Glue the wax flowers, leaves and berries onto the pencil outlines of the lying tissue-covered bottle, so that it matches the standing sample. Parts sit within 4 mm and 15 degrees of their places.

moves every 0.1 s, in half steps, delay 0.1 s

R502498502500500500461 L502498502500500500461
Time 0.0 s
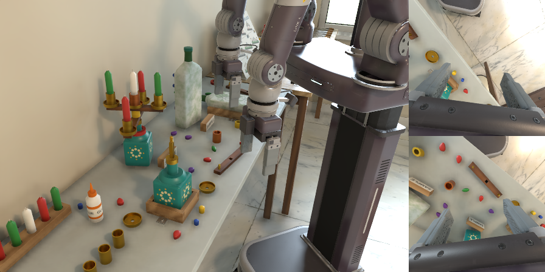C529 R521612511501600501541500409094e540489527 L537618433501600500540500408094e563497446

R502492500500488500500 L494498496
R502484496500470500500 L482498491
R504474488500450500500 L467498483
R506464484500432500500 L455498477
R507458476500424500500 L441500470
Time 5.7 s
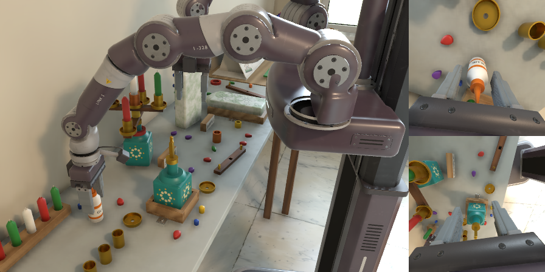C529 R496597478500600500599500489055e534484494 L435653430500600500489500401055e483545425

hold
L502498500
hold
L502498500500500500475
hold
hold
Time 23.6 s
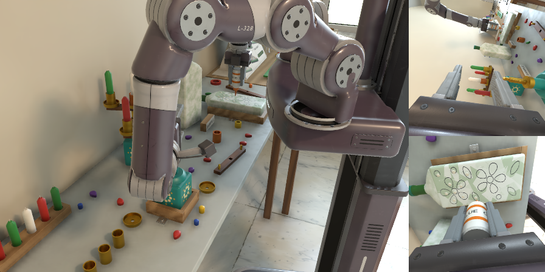C529 R535630591500600500595500469035e544506570 L489590433511500599500600500055e497523382

hold
R522510511
R541522523
R535528519
R518526509
R508504504
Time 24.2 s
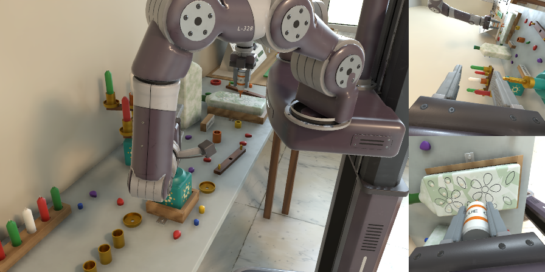C529 R541635595500600500595500469035e548512575 L490590433511500599500600500055e497523382

R504478508
R511480522
R517492534
R513512526
R508522514
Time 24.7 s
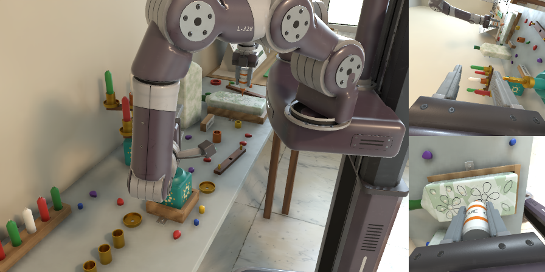C529 R543633600500600500595500469035e551512577 L489590433511500599500600500055e497523382

R506504504
R510478498
R526478495
R540492495
R532512497
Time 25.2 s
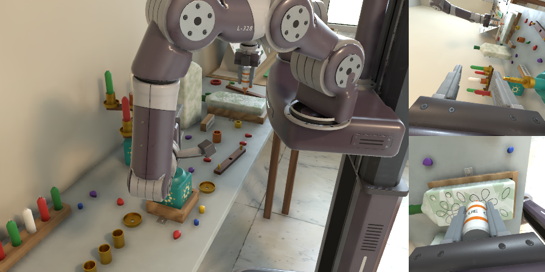C529 R547633601500600500595500469035e555511577 L489590433511500599500600500055e497523382

R518522497
R508504498
R514478494
R543478479
R567492466
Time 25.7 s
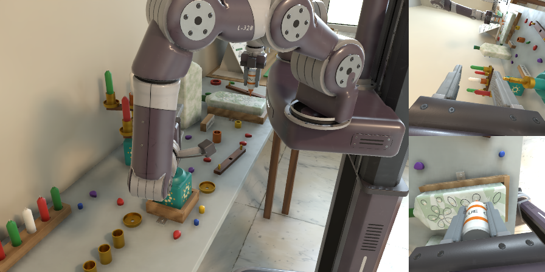C529 R552633600500600500595500469035e559509577 L489590433511500599500600500055e497523382

R553512472
R524522487
R504504496
R490480498
R466478493
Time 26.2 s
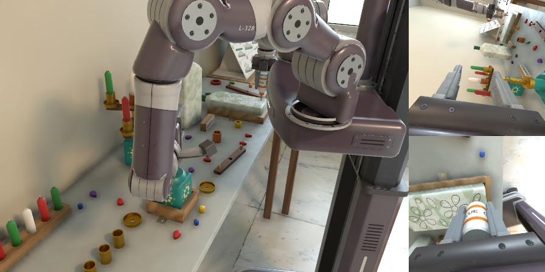C529 R561635596500600500595500469035e563509577 L490590433511500599500600500055e497523382

R448492489
R460512493
R480522497
R492504500
R494480502
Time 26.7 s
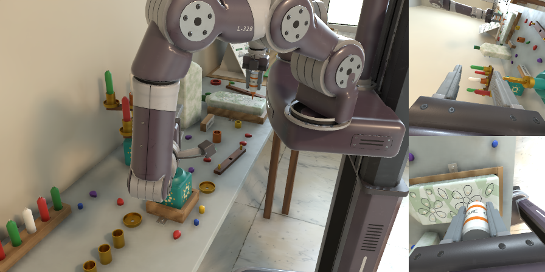C529 R552636594500600500595500469035e556511576 L489590433511500599500600500055e497523382

R484478506
R472492509
R476512509
R488522502
R498502500
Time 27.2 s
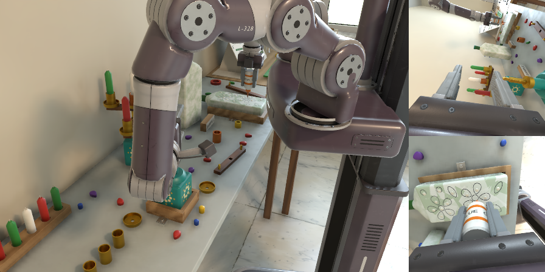C529 R547635596500600500595500469035e552512576 L489590433511500599500600500055e497523382

R504480492
R503478476
R499492464
R499512472
R500522486
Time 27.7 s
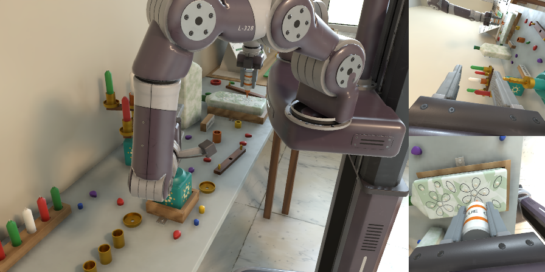C529 R546633591500600500595500469035e552509574 L490590433511500599500600500055e497523382

R502504494
R504480490
R505478474
R505492460
R503512470
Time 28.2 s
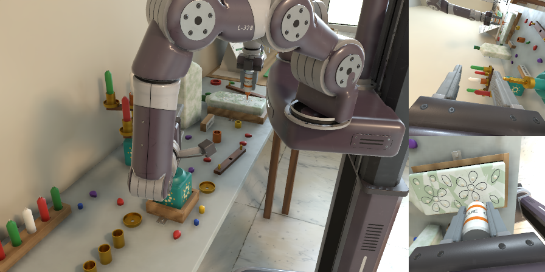C529 R547633587500600500595500469035e551507572 L490590433511500599500600500055e497523382

R504522484
R506504496
R512480500
R534478497
R550492495
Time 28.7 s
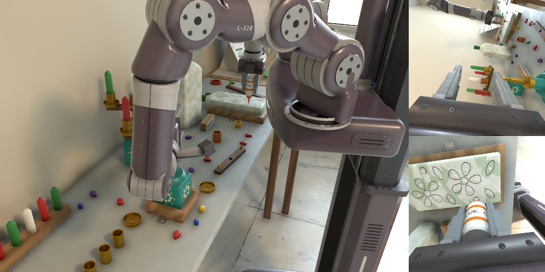C529 R549633584500600500595500469035e554507573 L489590433511500599500600500055e497523382

R540512497
R520522497
R506504498
R502478500
R502466498
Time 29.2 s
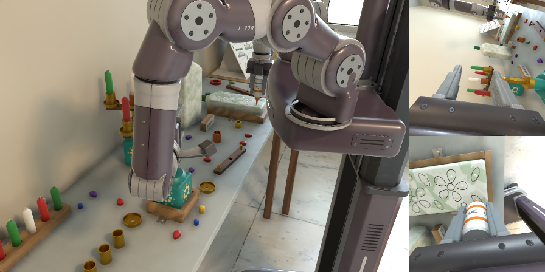C529 R555635583500600500595500469035e558507574 L489590433511500599500600500055e497523382

R504470498
R502482498
hold
hold
hold
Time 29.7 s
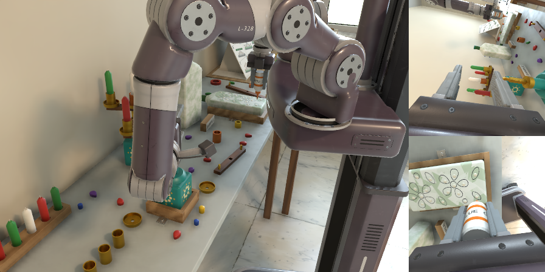C529 R555630583500600500595500469035e558504571 L489590433511500599500600500055e497523382

hold
hold
R502498500
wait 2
R496486488506500502500
R485476472514498504500
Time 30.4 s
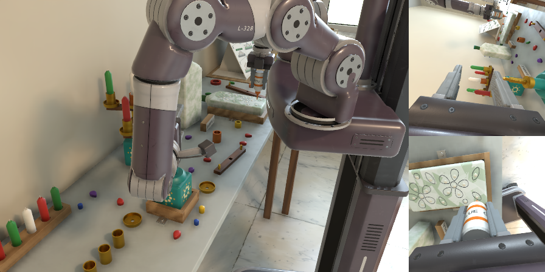C529 R555629583500600502595501469035e558502570 L489590433511500599500600500055e497523382

R471470455520496509500
R460466441524496513500
R450466423523496517500
R441468408513494520500
R437472396487492518500
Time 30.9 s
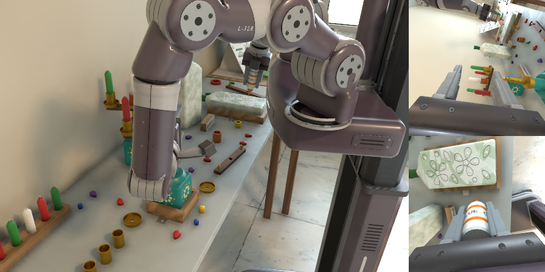C529 R545621568489597520595516473035e551496561 L489590433511500599500600500055e497523382

R441476394464492513500
R451478405456490509500e483474466
R460480415454490507500e487484482
R462480417454492505500e482492493
R460480417454492505500e472500499 Le500500500
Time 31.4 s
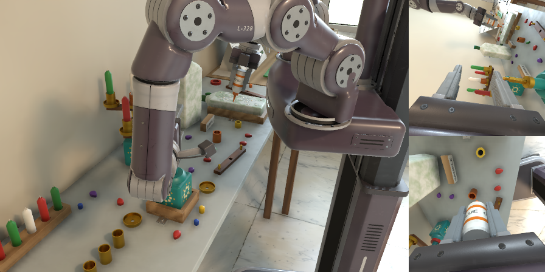C529 R529614539479596483595516475035e542489548 L489590433511500599500600500055e497523382

R459478413454492505500
R457474407450492505500e464514497
R453472403448490505500e464522491
R455470403446490506500
R455468403446490506500
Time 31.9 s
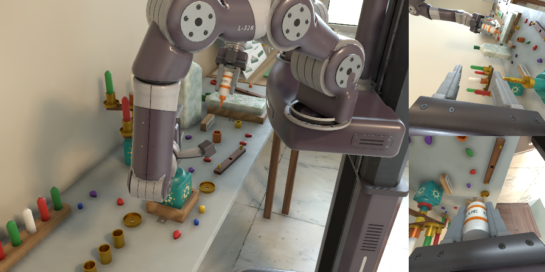C529 R517607513480578441597508477035e532493546 L489590433511500599500600500055e497523382

R453466405446492506500
R451466407448492505500 L502500506
R451466407448492507500 L505500524
R453464409446492508500 L507498544
R453464411446492508500 L510498566
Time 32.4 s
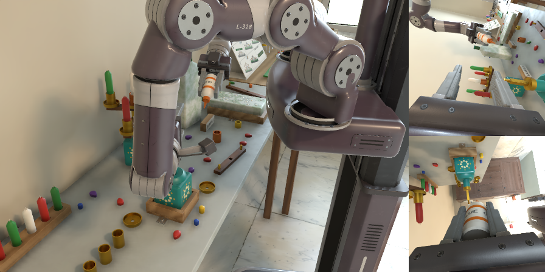C529 R504598488484540410599502483035e514506540 L490590438511500599500600500055e496523386

R455466413448492505500 L512498584
R460470417454494505500 L515498600
R468474427462496505500 L515498604
R476482441472498503500 L515498590
R485488458482498503500 L512498568500498500500
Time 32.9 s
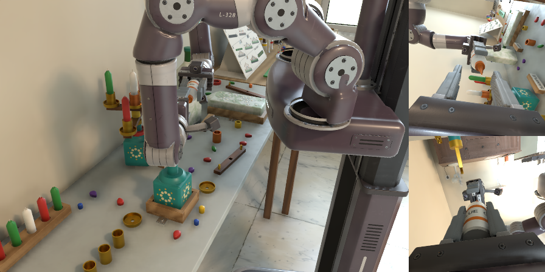C529 R494590467489503401599500489035e501520525 L493590463512500599500600500055e491522406

R493494480 L509498546
L507498528
R502500500
L502498504
hold
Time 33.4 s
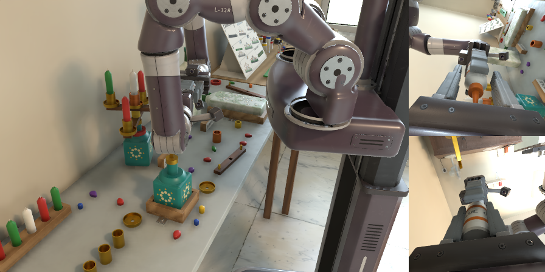C529 R493590464489500401599500489035e499521522 L494590470511500599500600500055e491522412

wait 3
R502500502
hold
hold
L502498500500500500475
R502498500
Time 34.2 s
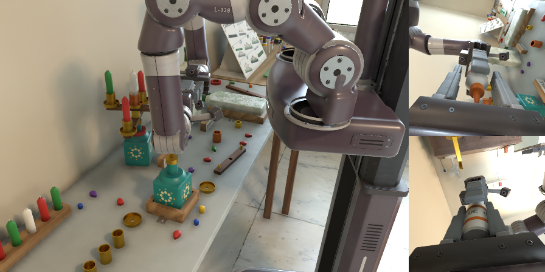C529 R493590464489500401599500489035e499521523 L494590470511500599500600500053e491522412

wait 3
L502498500500500500492
hold
hold
R502498500500500500520
hold
hold
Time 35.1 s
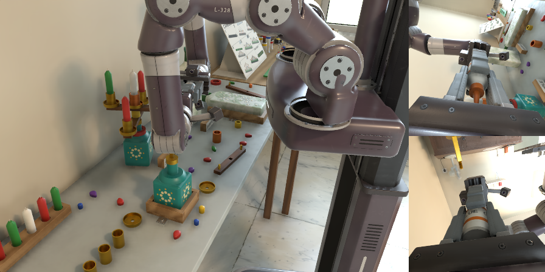C529 R493590464489500401599500489055e499521523 L493590470511500599500600500035e491521412

hold
R502498508 L502498492
R505498524 L499498474
R507500544504502502500 L493500454498500502500
R508502566508504504500 L486504434492498504500
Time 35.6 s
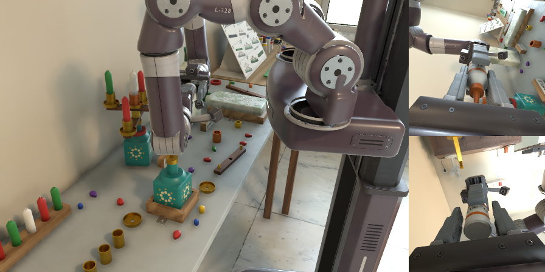C529 R493590468489500401599500489055e501521528 L493590466511500599500600500035e491521407

R508504568518506505500 L478512429482494509500
R503506548532512507500 L464522445470488517500
R499508526542516511500 L455528463461482523500
R494508512546518513500 L453530475457480525500
R494508506548518513500 L453530481455482523500
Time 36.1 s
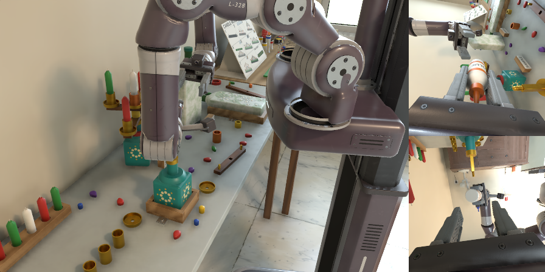C529 R493592481478525406597512480055e511507534 L484596452498525597488596475035e497512399

R494508506548518511500 L452530483455482523500
R494508508546518511500 L451530481457480523500
R494506508546518513500e552446444 L453528481457480525500e510482516
R496504508546518513500e560452438 L453528481457480525500e500484516
R496502508546518511500e533474465 L453526481455480523500e517478540
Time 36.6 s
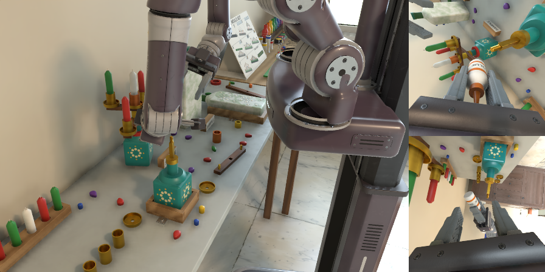C529 R491595483458559431590534474055e524491520 L470605447473558577476573436035e501503406

R494502508546518511500 L453524479455480523500
R494504510548518511500 L453522479455482523500
R498502510548518509500 L455522479457482523500
R498500512546516501500 L455522479457480523500
R502502510542512487500 L453522475455480521500
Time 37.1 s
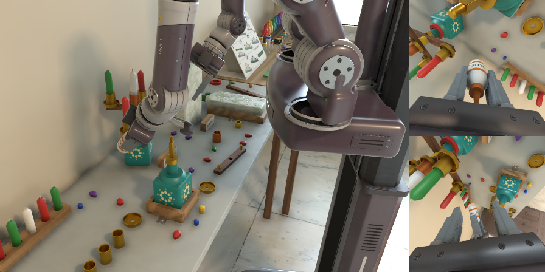C529 R490596486444577469583552480055e534483504 L457612441448575542478536409035e505502418

R506504506531506469500 L451524475454484511500
R508506502521502457500 L455528477458488493500
R508504500515502452500 L463530483469492471500
R510500502515500452500 L470528489483496456500
R510496504513500456500 L472526489489500450500
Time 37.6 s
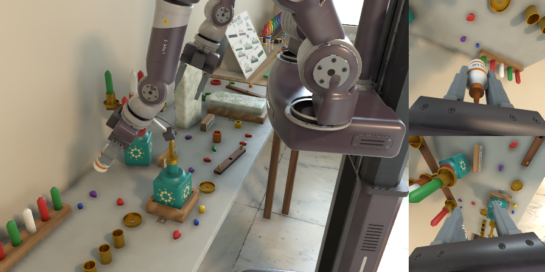C529 R491598487473596492596526488055e536480500 L445620435452588508488503401035e501507426

R510496504511500464500 L472528485491500450500
R510500502507500472500 L467538483491500450500
R506504502505500482500 L470554485493500454500
L482572491495500470500
R504500502500500498500 L492578494498500486500
